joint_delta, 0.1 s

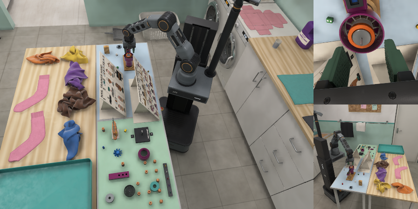R joints 101 35 93 0 51 -128, -39 -488 186, 0 -1 -100, -45 89 -1, 52. Torso joints 558. Base. Camera 1158 18 1347, -55 -11 -83, -29 95 7

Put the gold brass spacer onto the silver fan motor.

R509447581500473496475 B500500500
